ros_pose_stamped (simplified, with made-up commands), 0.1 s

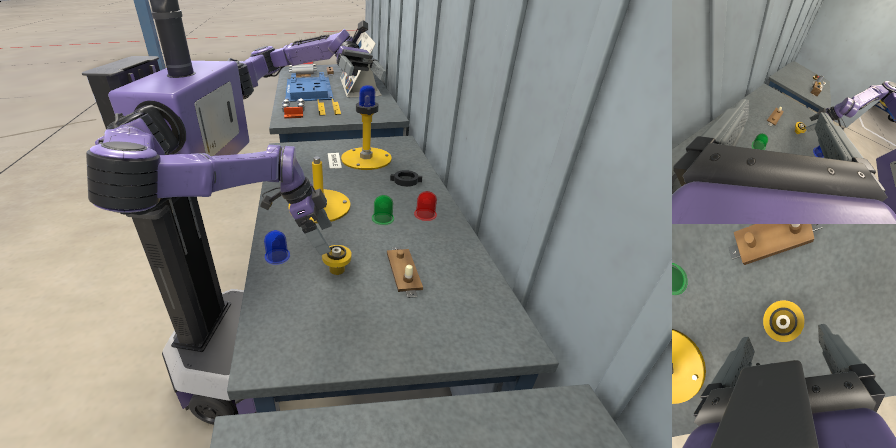R 444 -176 868, 40 8 -91, 19 -98 0, 94. L 478 261 1148, 50 -84 -20, -81 -54 22, 94. Base. Camera 644 -917 1418, -18 81 -56, 98 21 -3
right_pose: {position: {x: 0.4437, y: -0.1760, z: 0.8680}, orientation: {x: -0.974, y: -0.092, z: -0.206, w: 0.020}}
right_gripper: {position: 0.0937}
left_pose: {position: {x: 0.4785, y: 0.2612, z: 1.1477}, orientation: {x: 0.713, y: -0.305, z: 0.510, w: 0.373}}
left_gripper: {position: 0.0940}
base: {forward: 0.0000, left: 0.0000, turn_left: 0.000}

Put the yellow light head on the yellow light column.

right_pose: {position: {x: 0.4474, y: -0.1742, z: 0.8589}, orientation: {x: -0.974, y: -0.092, z: -0.206, w: 0.020}}
left_pose: {position: {x: 0.4787, y: 0.2615, z: 1.1478}, orientation: {x: 0.713, y: -0.304, z: 0.510, w: 0.373}}
